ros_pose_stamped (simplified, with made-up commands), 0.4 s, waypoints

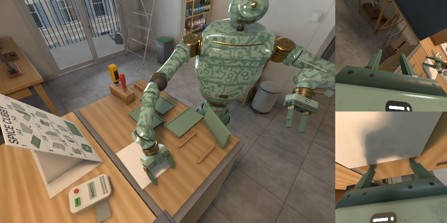R 703 -304 26, 33 44 -84, -80 60 0, 96. L 537 199 224, 77 -21 -61, 1 -94 34, 50. Base. Camera 1024 -238 704, -72 -11 -68, -14 99 -1
right_pose: {position: {x: 0.7031, y: -0.3038, z: 0.0255}, orientation: {x: -0.427, y: 0.858, z: 0.127, w: 0.257}}
right_gripper: {position: 0.0962}
left_pose: {position: {x: 0.5365, y: 0.1989, z: 0.2238}, orientation: {x: 0.893, y: 0.078, z: 0.416, w: 0.153}}
left_gripper: {position: 0.0499}
base: {forward: 0.0000, left: 0.0000, turn_left: 0.000}

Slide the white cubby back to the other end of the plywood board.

right_pose: {position: {x: 0.7020, y: -0.3041, z: 0.0229}, orientation: {x: -0.427, y: 0.858, z: 0.127, w: 0.256}}
left_pose: {position: {x: 0.5365, y: 0.1988, z: 0.2237}, orientation: {x: 0.893, y: 0.078, z: 0.416, w: 0.153}}
base: {forward: 0.0000, left: -0.0002, turn_left: 0.000}
